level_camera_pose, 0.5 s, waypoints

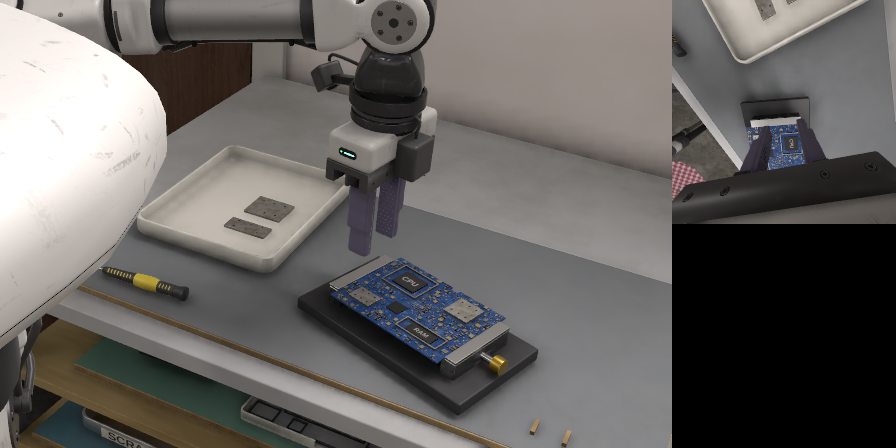R 68 479 779, 0 100 0, 60 0 80, 35. Camera 562, 3 52 85, 100 -7 0
R517620445500600500560500580035

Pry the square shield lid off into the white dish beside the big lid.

R536621429500600500570500572035
